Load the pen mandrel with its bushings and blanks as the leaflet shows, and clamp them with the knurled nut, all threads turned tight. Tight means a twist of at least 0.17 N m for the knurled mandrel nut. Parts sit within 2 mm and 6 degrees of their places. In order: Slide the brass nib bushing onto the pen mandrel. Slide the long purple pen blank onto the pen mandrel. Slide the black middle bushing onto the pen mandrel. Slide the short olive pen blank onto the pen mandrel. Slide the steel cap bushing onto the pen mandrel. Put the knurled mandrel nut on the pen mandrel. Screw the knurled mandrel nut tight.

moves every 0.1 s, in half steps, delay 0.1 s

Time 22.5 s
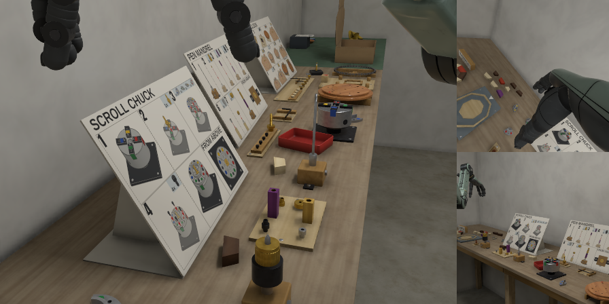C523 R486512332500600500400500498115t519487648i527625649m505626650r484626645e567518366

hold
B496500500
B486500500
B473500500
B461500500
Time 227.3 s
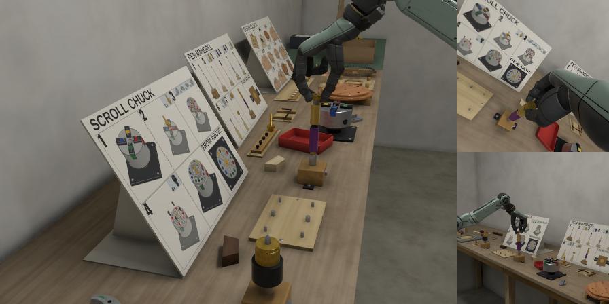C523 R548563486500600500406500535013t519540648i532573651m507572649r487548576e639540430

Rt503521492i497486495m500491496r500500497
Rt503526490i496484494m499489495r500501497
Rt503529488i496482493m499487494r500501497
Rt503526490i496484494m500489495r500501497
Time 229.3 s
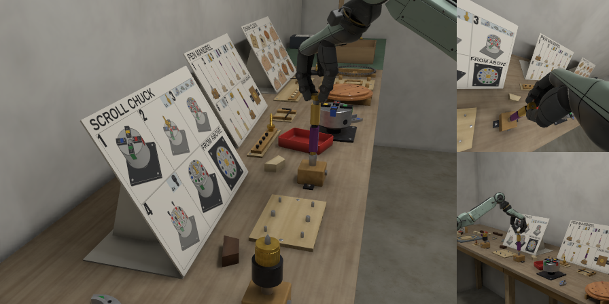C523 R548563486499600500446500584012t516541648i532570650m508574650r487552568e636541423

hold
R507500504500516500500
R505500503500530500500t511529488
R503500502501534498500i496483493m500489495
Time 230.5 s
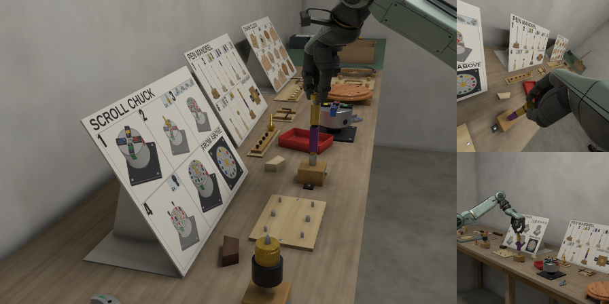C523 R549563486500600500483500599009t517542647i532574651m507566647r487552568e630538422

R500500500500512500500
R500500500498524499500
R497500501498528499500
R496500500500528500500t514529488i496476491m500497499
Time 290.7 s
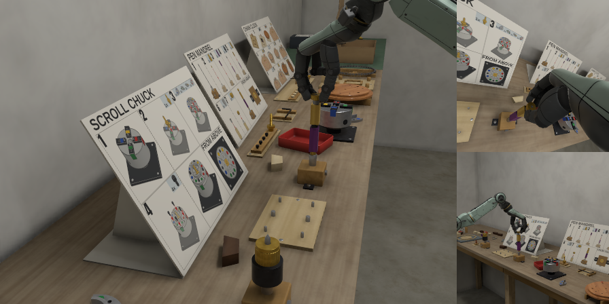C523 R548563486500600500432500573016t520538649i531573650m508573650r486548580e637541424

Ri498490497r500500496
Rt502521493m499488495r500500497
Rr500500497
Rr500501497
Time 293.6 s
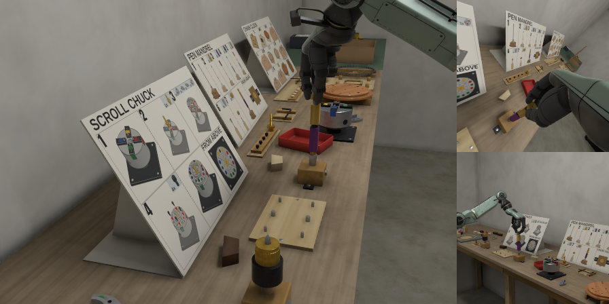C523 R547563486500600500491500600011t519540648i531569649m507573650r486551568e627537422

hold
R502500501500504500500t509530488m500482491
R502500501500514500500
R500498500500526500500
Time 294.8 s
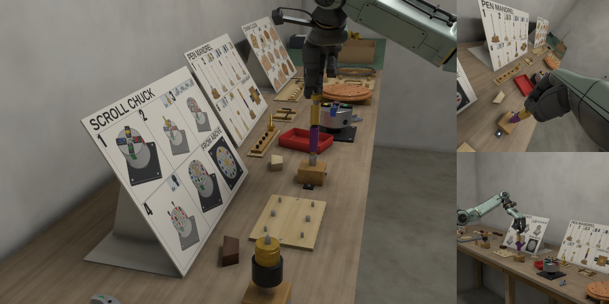C523 R546563487500600500515500599000t532558643i529566648m508571650r486551568e621534424

R505486491t491492503i501501500m499495498r500497507
R504478490t490482506i501506501m500501499r500499509
R505474491t489480506i501507501m500501499r500500508
R505482491t487481504i501505501m500500499r500499506
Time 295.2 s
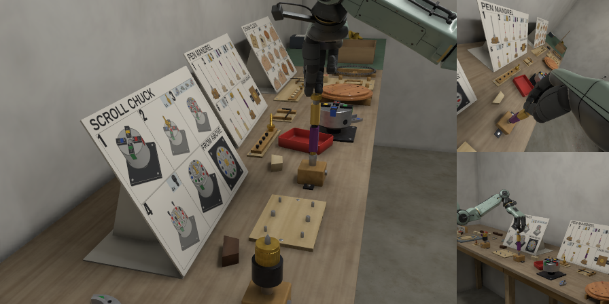C523 R546560487500600500515500599004t528548647i530570649m508573650r486549575e621533424

R502494497t493493501
Rt497500500r500499502
Rt500503500
hold
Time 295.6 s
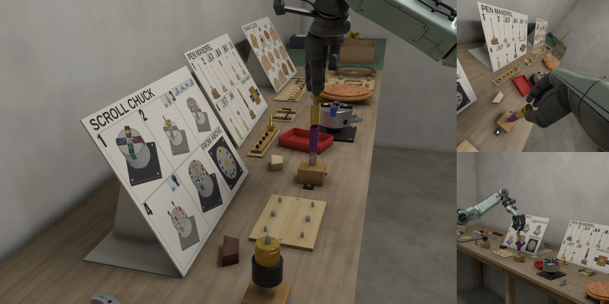C523 R547559486500600500515500599016t519538649i531573650m508573650r486548580e620533424

hold
hold
hold
R500500500
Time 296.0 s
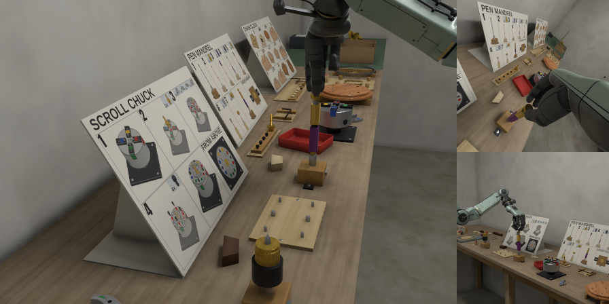C523 R547559486500600500515500599014t519539649i531573650m508573650r486548580e620533424

hold
hold
Rt500497500i500503500m500504500
Rt500493500i500507500m500507500
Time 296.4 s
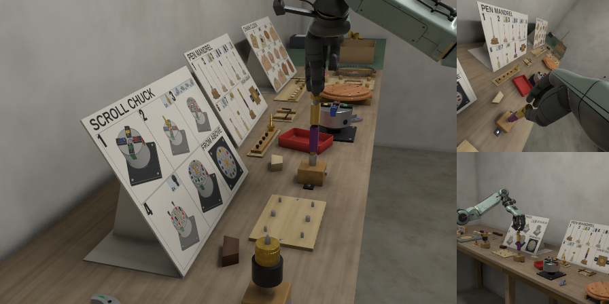C523 R547559486500600500515500599014t519539649i531573650m508573650r486548580e620533424

Rt500492500i500508500m500508500
hold
Ri500502500
hold
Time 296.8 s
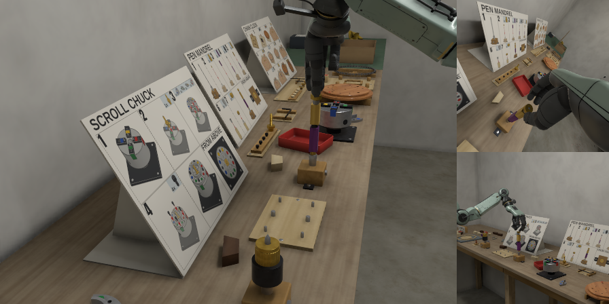C523 R547559486500600500515500599031t519531649i531581650m508581650r486548580e620533424

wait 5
R499500502
hold
R500500500
hold
R501498498t501499500i500501500m500501500
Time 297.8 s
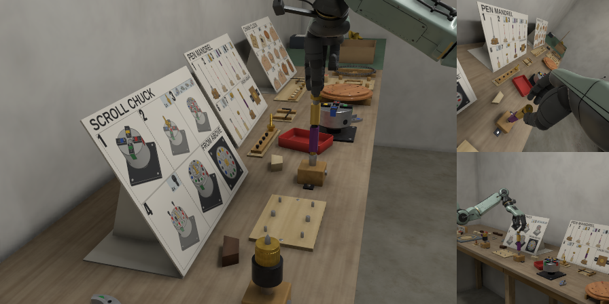C523 R547559486500600500515500599031t519531649i531581650m508581650r486548580e620533424

R500482500t501495500i500505500m500505500
R500464500t500492500i500508500m500508500
R500444500t500490500i500510500m500510500
R500432500t500490500i500510500m500510500
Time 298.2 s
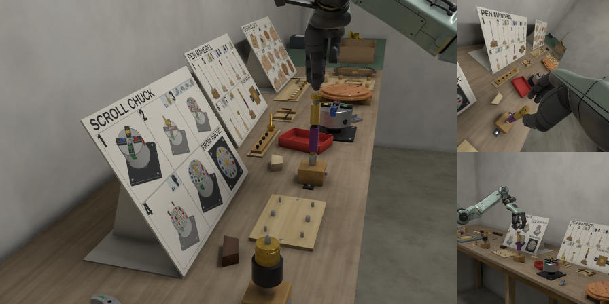C523 R547553486500600500515500599042t519525649i531587650m508587650r486548580e619532424

R500438500
R500456500
R500476500t500498500
hold
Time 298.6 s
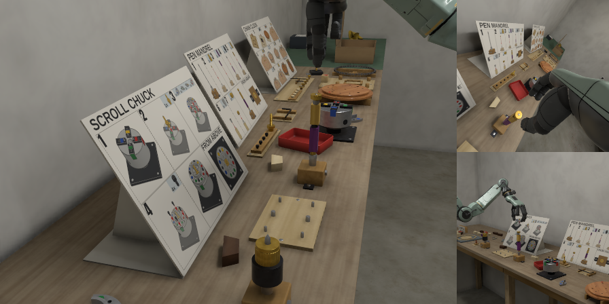C523 R547541486500600500515500599058t519517649i531595650m508595650r486548580e615529426

hold
hold
hold
hold
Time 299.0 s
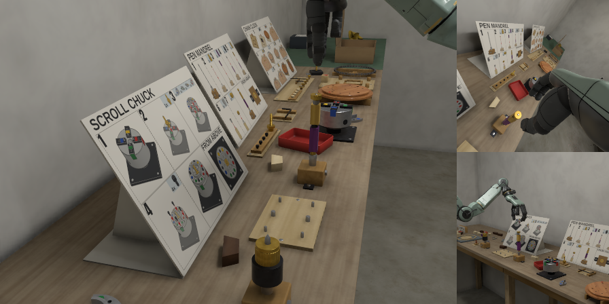C523 R547541486500600500515500599059t519517649i531595650m508595650r486548580e614528426

hold
hold
hold
hold
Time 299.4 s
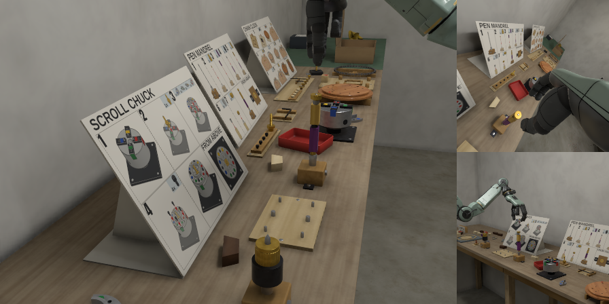C523 R547541486500600500515500599059t519517649i531595650m508595650r486548580e614528426

done
